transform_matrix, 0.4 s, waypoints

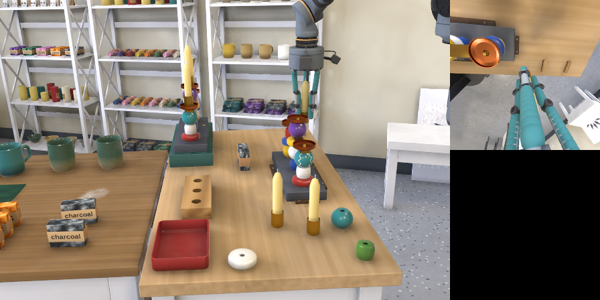R 696 -150 132, -1 1 -100, 99 11 -1, 26. Base. Camera -155 914 519, 71 -61 -35, -66 -75 -3
matrix: -0.113 0.994 -0.008 0.696 0.994 0.113 0.012 -0.150 0.013 -0.007 -1.000 0.132; gripper: 0.026
base: 0.000 0.000 0.000

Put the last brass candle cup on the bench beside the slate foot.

matrix: 0.226 0.974 -0.003 0.685 0.974 -0.226 0.006 -0.166 0.005 -0.004 -1.000 0.062; gripper: 0.021
